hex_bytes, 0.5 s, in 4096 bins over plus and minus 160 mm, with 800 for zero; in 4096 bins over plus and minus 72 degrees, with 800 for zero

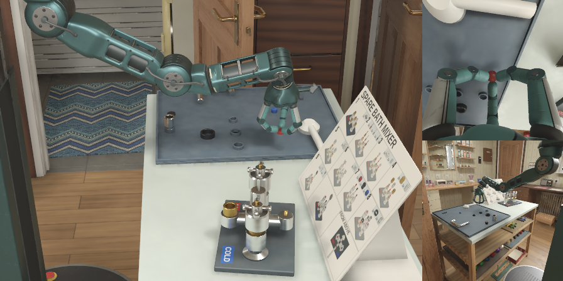R 183 898 1676, 0 100 0, -26 0 -97, 14, tips 0 -16 136, 13 7 136, -12 7 136. Base. Camera 956, 0 48 88, 100 1 0

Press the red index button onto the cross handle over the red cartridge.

840DAD5FF80C7FF89AFFF800800800800800800800800800800800800
